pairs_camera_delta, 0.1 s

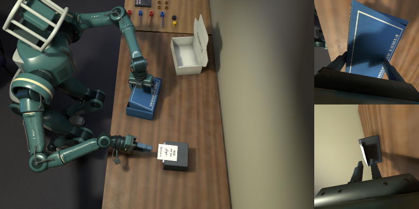R -39 209 1388, 95 23 18, -28 48 83, 22. L -77 -72 1544, 3 54 84, 98 17 -14, 98. Base. Camera 1374, 6 -52 -85

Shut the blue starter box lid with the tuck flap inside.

R: position x=+0 y=+0 z=+0 | L: position x=+4 y=+2 z=+4 rotation rx=+0.4 ry=-1.7 rz=+1.0 grip=+11 | base forward=+0 left=+0 turn_left=+0.0
